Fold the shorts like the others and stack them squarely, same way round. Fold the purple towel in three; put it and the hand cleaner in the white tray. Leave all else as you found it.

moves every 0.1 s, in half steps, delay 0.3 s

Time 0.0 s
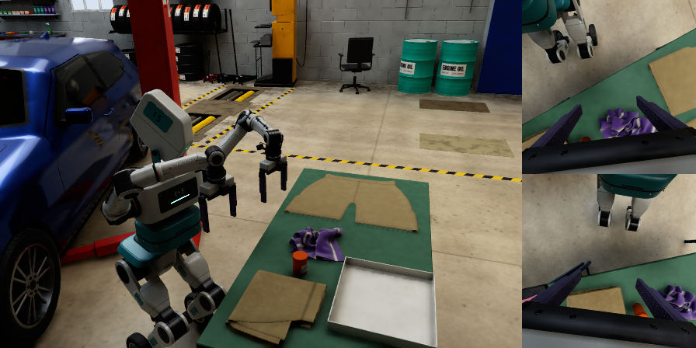C525 R456697568500600500565500576128e385644548 L507706637500600500564500577128e480642707

hold
R504506500498500497500
R513514499494502494500
R527524498488502488500
R537536496483504482500
R542544496479504480500
R546546496478504478500
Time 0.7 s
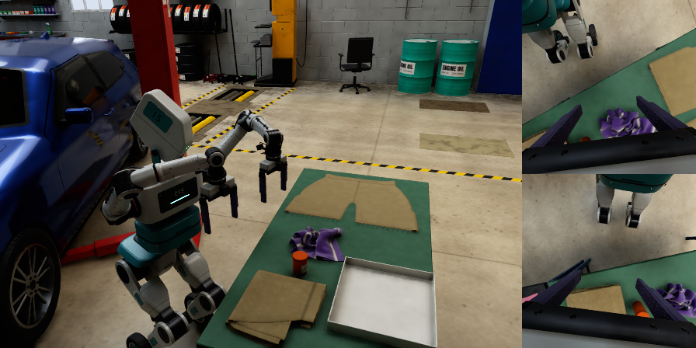C525 R457698568503600498565500576128e385644548 L507706637500600500564500577128e480642707

R549546496477504477500
R549546496477504477500e514490524
R547546497477504477500
R547544497477504477500
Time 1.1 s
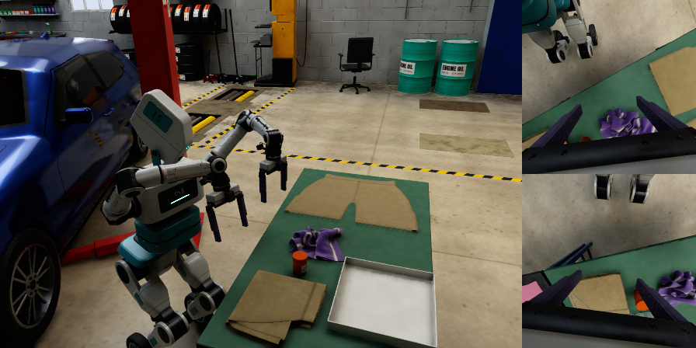C525 R468709568519596480568502573128e386643549 L507706637500600500564500577128e480642707

R546544496477504477500
R546544496477504477500
R547544497477504477500
R547544497477506477500
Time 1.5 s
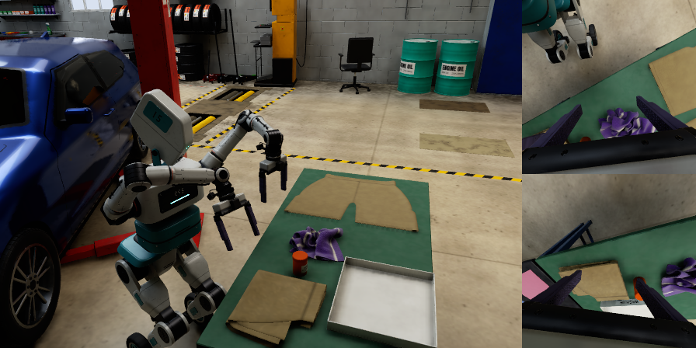C525 R479719567534586463571502571128e391642556 L507706637500600500564500577128e480642707

R542540496480504477500
R534532498484502481500e539530523
R524522497487502487500e534534506
R518514499490502492500e523528500
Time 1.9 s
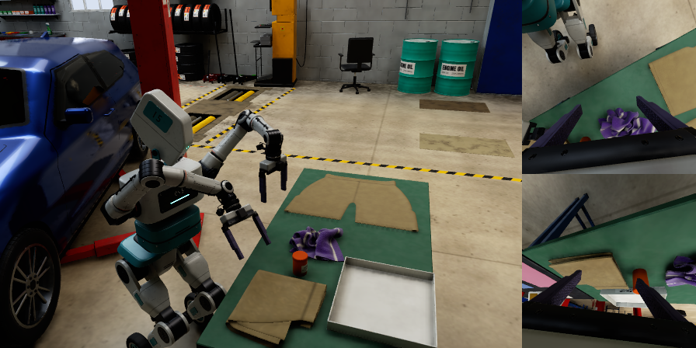C525 R488728567545573449573502568128e401643566 L507706637500600500564500577128e480642707

R509506499494502494500e513516499
hold
hold
R497500499501498502496
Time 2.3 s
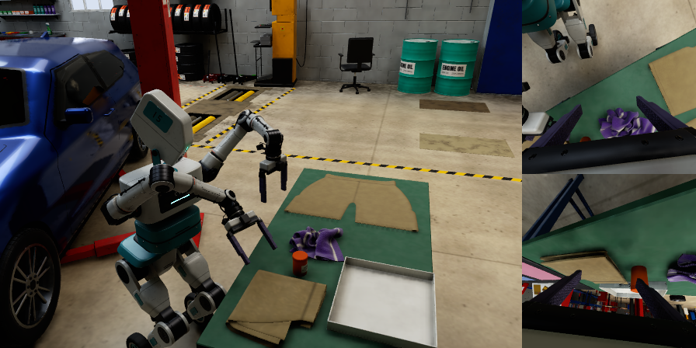C525 R494734566552562441575500566128e408650570 L507706637500600500564500577128e480642707

R488494491
R473488481504498502487
R453478468506498506500
R438470458508496509490
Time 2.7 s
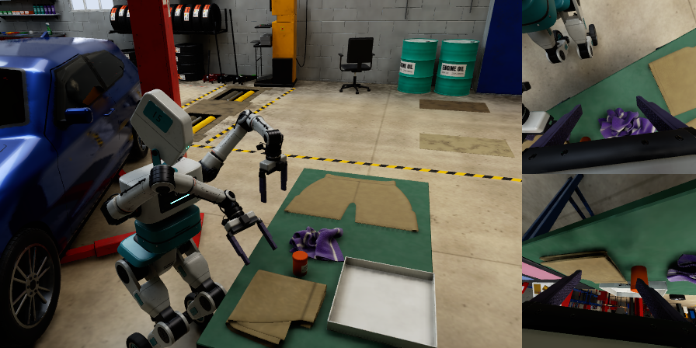C525 R494734566552562441574500567128e408650569 L507706637500600500564500577128e480642707

R429466451511496510500
R427466448511496510490
R424466447511496510500e403478446
R424466447509496511490
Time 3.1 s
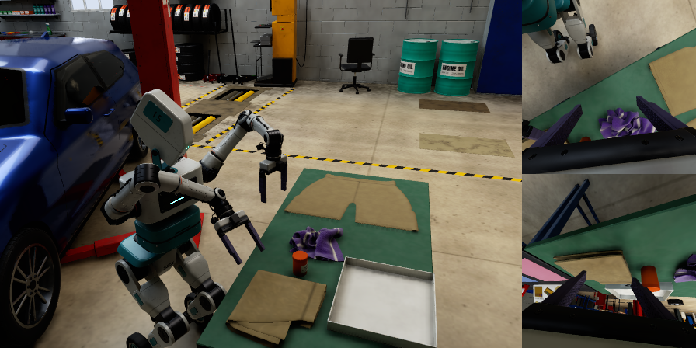C525 R482728558551567446572500569105e398645560 L507706637500600500564500577128e480642707

R424464447509496511500
R424464447509496511490
R424464447509496511500
R423464448512496512490
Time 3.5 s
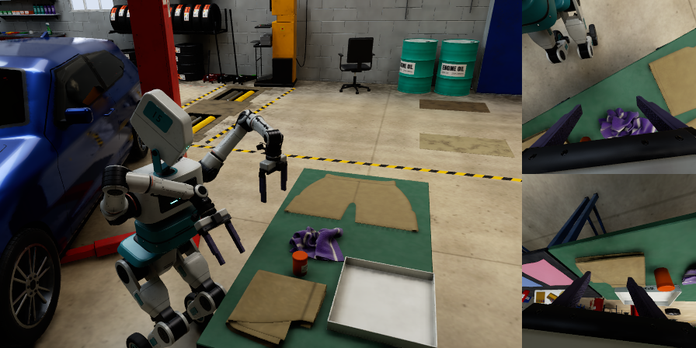C525 R466720546548574453570500572085e376640546 L507706637500600500564500577128e480642707

R423464448512496512500
R427464448509496511493e420550464
R436470454506498510500e439548471
R447478462505498509500
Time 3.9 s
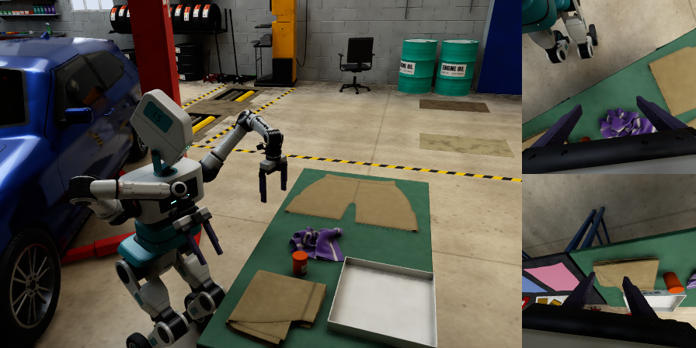C525 R449712534544581462567500575065e353643536 L507706637500600500564500577128e480642707

R464482475504498507500
R479488484
R490496492501502502500
R496500498501502502497
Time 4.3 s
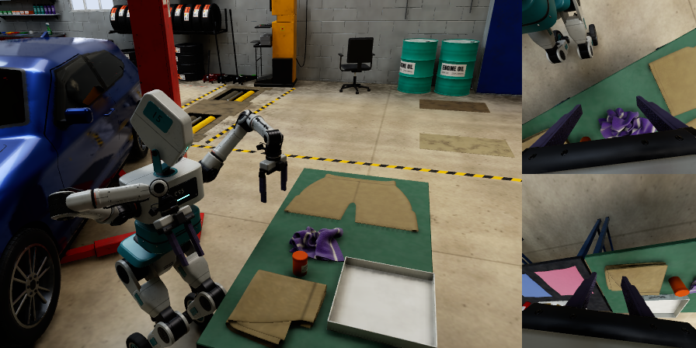C525 R436706525540586467564500577058e337653530 L507706637500600500564500577128e480642707

hold
hold
hold
hold
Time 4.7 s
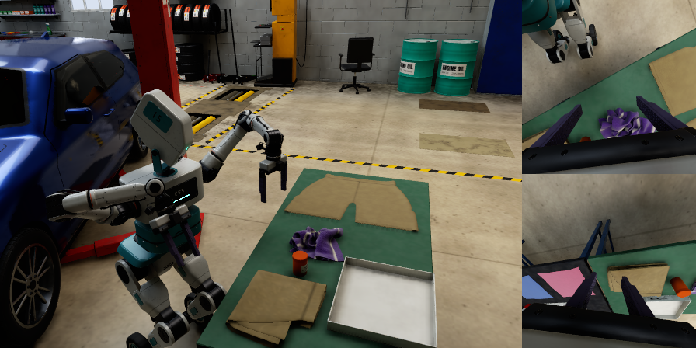C525 R434705524538587468564500576058e335654530 L507706637500600500564500577128e480642707

hold
B500500501
B500500506
B501500512
B501500518
B501500524
B501500530
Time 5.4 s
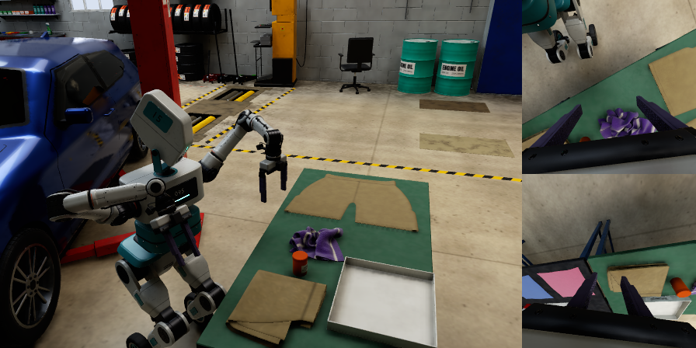C525 R435705524538587468564500577055e336654529 L507706638500600500564500577128e479642708

R503498501 L501500502 B501500536
B502500541
B502500546
B502500551
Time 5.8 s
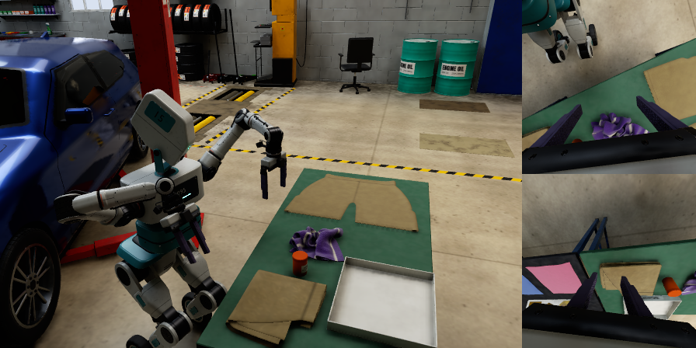C525 R442705527540587471559500580055e345654526 L508706646500600500559500581128e475642715

L498500501 B502500556
B502500560
R501500502500498500500 B503500564
B503500568
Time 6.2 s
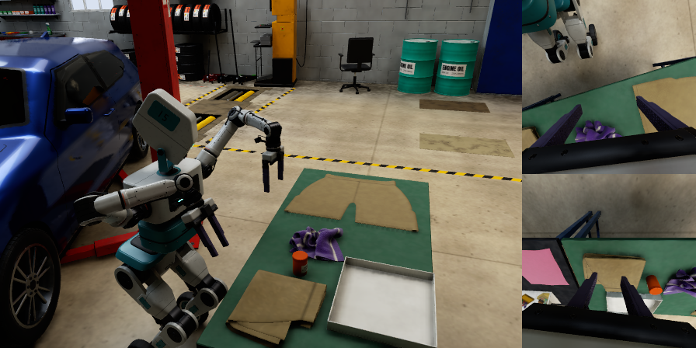C525 R459705537544587476548500588055e364654522 L508706663500600500548500588128e465642727

L501500502 B503501572
R500500500 B503501575
B503500577
B503500579
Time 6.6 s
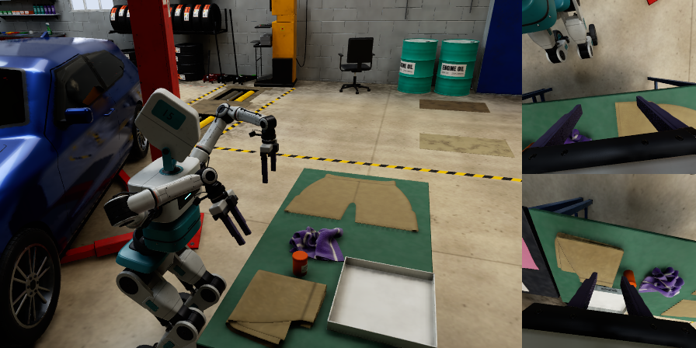C525 R482705556548587487527500596055e390654521 L502706690500600500527500596128e448642742

B503500580
B503500582
B503500583
B504500583
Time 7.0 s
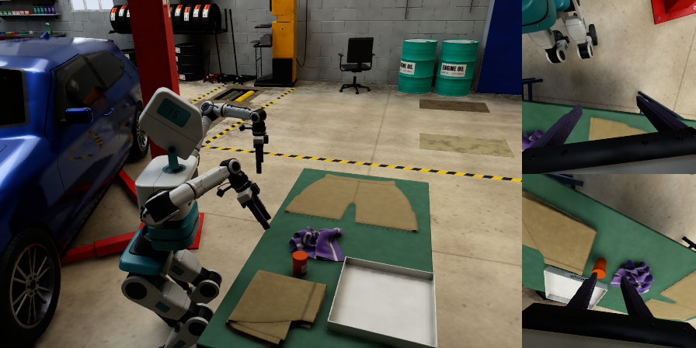C525 R500705579549587497506500600055e421654527 L492706714500600500507500600128e425643755

B504501582
B503501582
B503500581
B503500579
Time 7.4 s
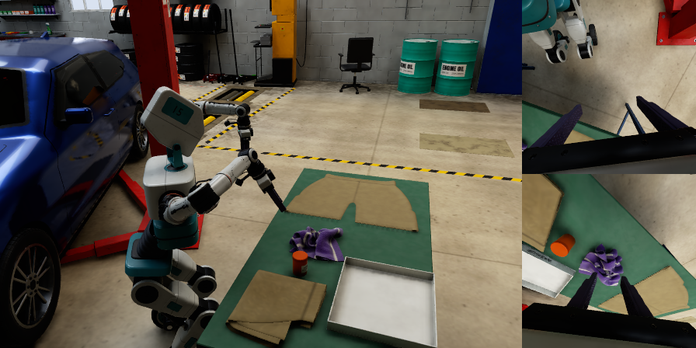C525 R516705615548587511477500597055e452654540 L470706742500600500478500598128e397643763

B503500577
B503500575
B503500572
B503500568
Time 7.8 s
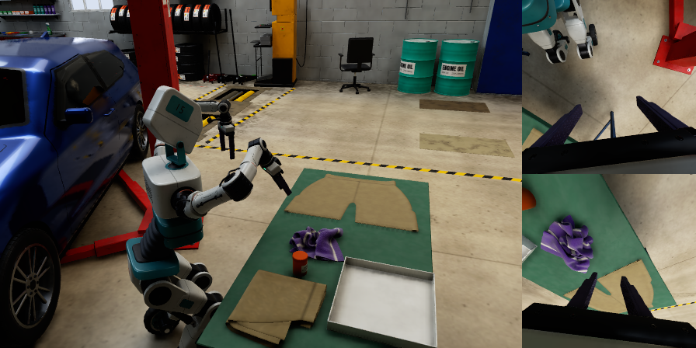C525 R521705650544587523454500589055e478654561 L444706761500600500454500589128e369643763

B503500565
B502500561
B502501557
B502501552
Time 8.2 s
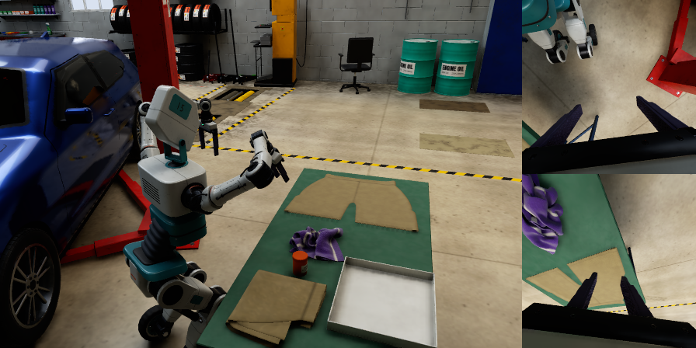C525 R518705681538587532435500576055e496654585 L418706772500600500435500576128e344643757

L502500499 B502500547
R501500497 L502500499 B502500541
B501500536
B501500531
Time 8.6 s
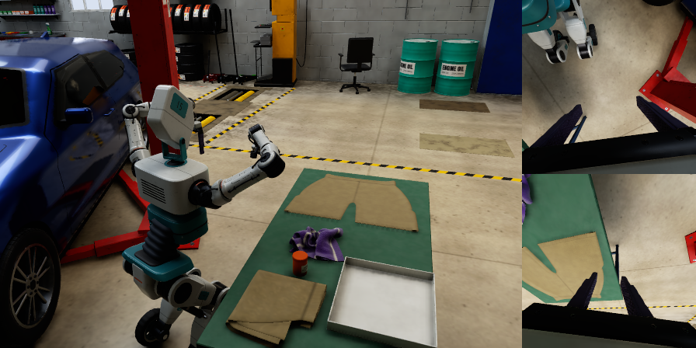C525 R510705705531587538422500563055e506654606 L396706777500600500423500563128e326643748

B501500525
B501500519
L502500499 B501500513
R502500499 L502500499 B500500506
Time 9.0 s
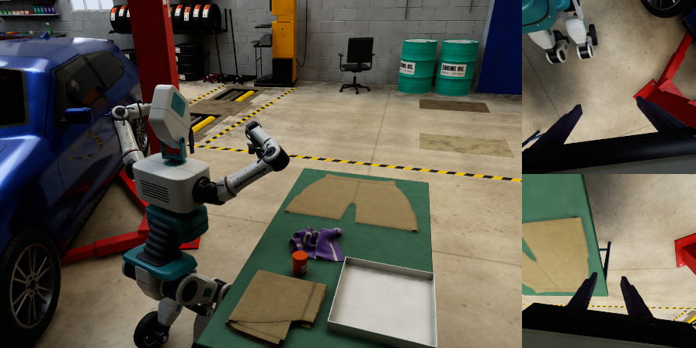C525 R504705719527587542416500554055e510654620 L381706777500600500416500554128e316642741

L503500501 B502500501
B508500500
B516500500
R501502502500502500500 B525500500
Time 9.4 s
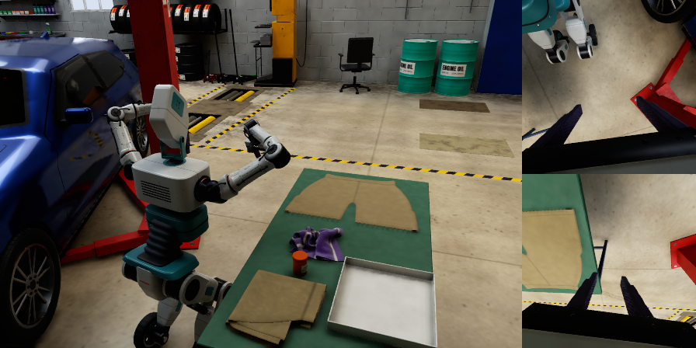C525 R501705724525587543413500550055e512654626 L376706777500600500414500550128e312642738

B533500500
R501502502500500500500 B540500500
B547500500
B553500500
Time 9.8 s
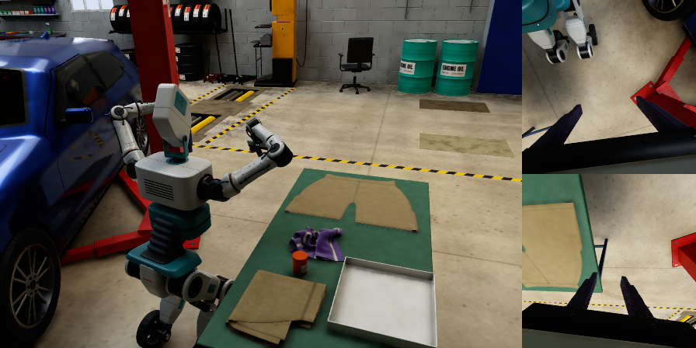C525 R504705729525587543414500551055e515654631 L380706783500600500414500551128e316642744

B557500499
B561500499
B565500500
B567500500
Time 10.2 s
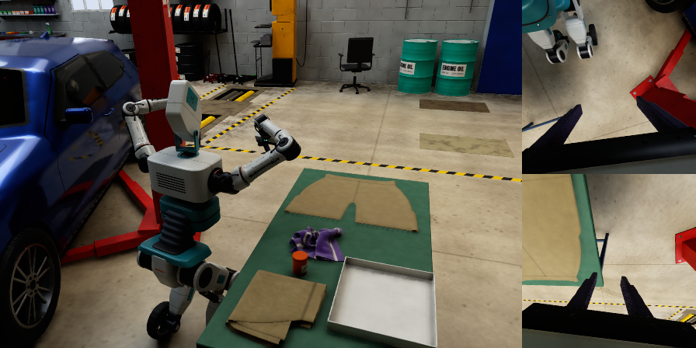C525 R515705747525587543414500551055e525654649 L390706800500600500414500551128e326642761

B568500499
B568500499
B567500500
B565500500
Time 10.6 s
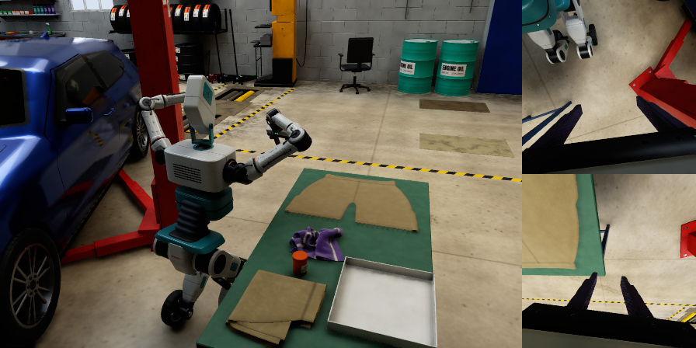C525 R527705769525587543414500551055e540654673 L403706822500600500414500551128e341642786

B562500500
B558500499
B553500499
B547500500
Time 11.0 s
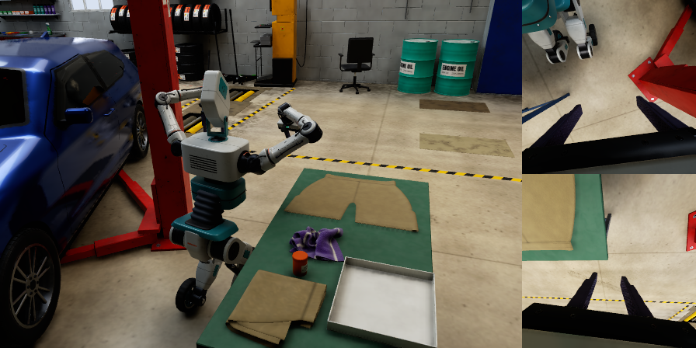C525 R545705798525587543414500551055e555654699 L421706851500600500414500551128e356642812

R499498498 B540500500
B533500500
B526500500
B518500500
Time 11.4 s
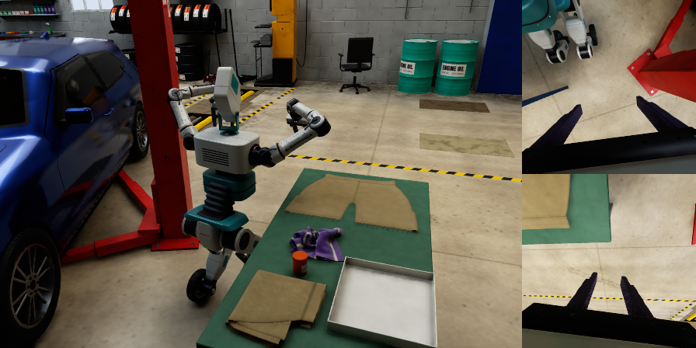C525 R557705819525587543414500551055e568654720 L433706872500600500414500551128e369642833

B509500500
B502500498
B500500493
B502500486
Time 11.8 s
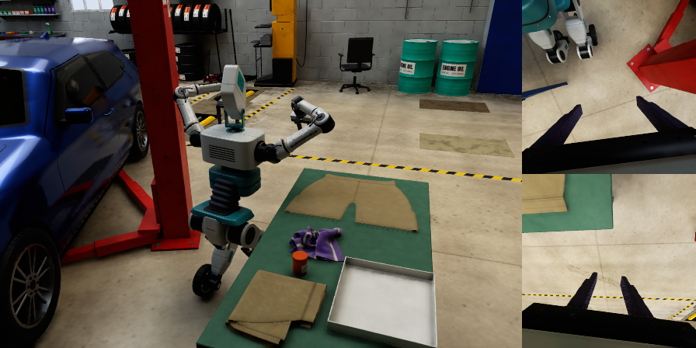C525 R564705829525587543414500551055e574654730 L440706883500600500414500551128e375642844

B504499479
B506499471
L502500499 B507500464
R502500499 B508500458
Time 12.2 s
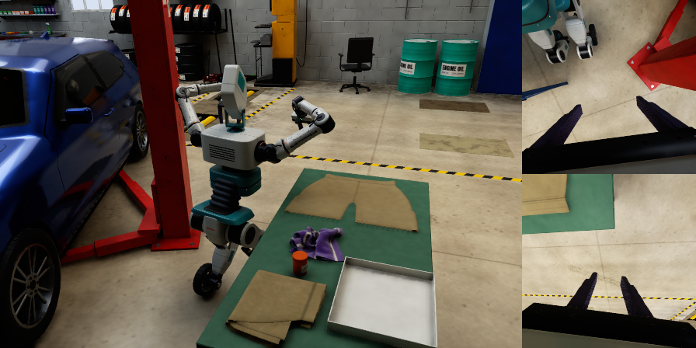C525 R565705827526587543415500552055e574654728 L442706883500600500415500552128e377642846

B508500452
B509500446
B510499441
B512499437
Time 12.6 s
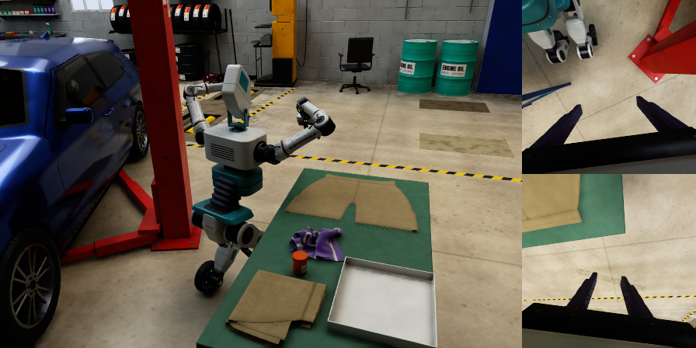C525 R574705816531587539421500562055e572654717 L458706886500600500421500562128e390642856

R501502497 L502500499 B512499432
B512499428
L502498499 B513499425
B514500422
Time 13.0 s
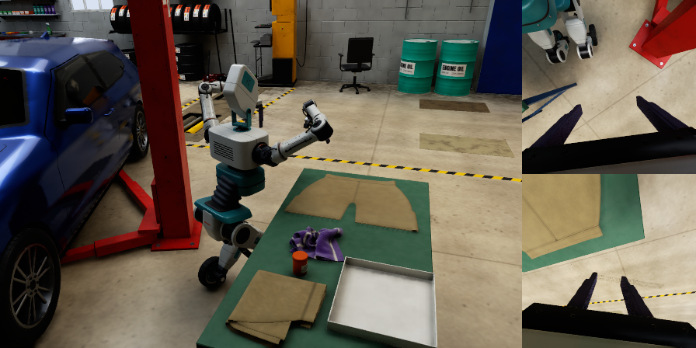C525 R585705799537587534432500573055e566654699 L481706886500600500432500573128e412642869

B514499420
B514499420
B514499419
B514499419
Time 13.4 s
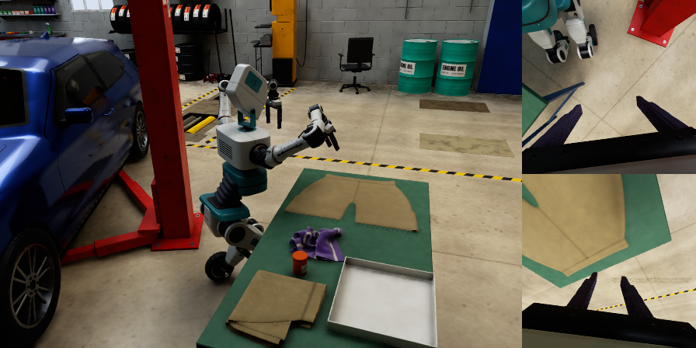C525 R595705772543587525450500587055e553655679 L514706880500600500450500587128e443642879

B514499420
B513499421
B513499423
B513499426
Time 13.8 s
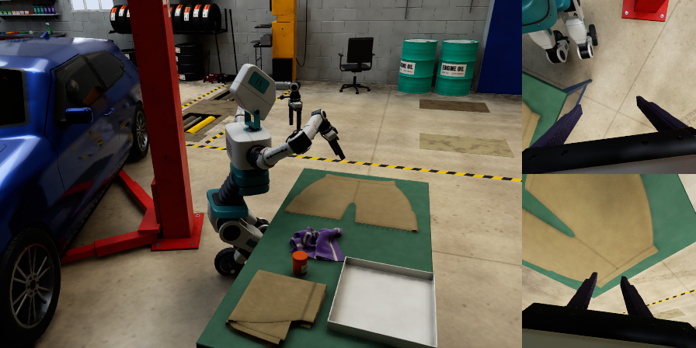C525 R598705740548587513474500596055e535655660 L547706865500600500474500596128e478642882

B512499430
B511499433
B511499438
B510500443
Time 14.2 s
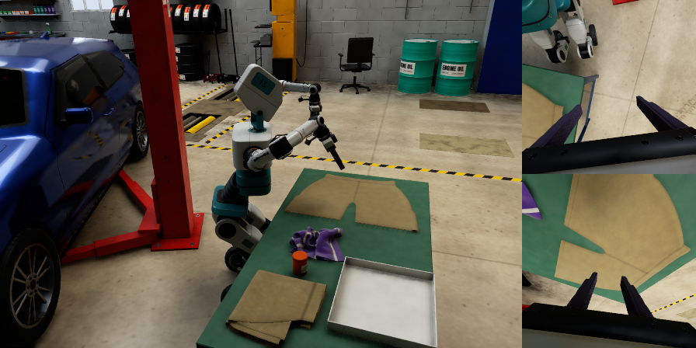C525 R593705706550587500501500600055e513655648 L577706840500600500501500600128e512642876

R501500502 B509500448
L499500503 B508500454
B507500461
B506500467
